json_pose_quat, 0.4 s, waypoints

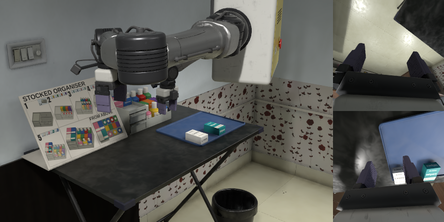R 383 -301 872, 1 0 -100, -39 -92 0, 59. L 330 342 1109, 0 0 -100, 0 -100 0, 94. Base. Camera -176 1343 1467, 31 -89 -33, -95 -32 -1
{"right": {"position": [0.383, -0.301, 0.872], "rotation": [0.001, 0.980, -0.201, 0.004], "gripper": 0.059}, "left": {"position": [0.330, 0.342, 1.109], "rotation": [0.000, -1.000, 0.001, 0.001], "gripper": 0.094}, "base": [0.000, 0.000, 0.000]}

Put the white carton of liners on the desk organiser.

{"right": {"position": [0.235, -0.262, 0.823], "rotation": [0.003, 0.980, -0.201, 0.000]}, "left": {"position": [0.331, 0.342, 1.109]}}
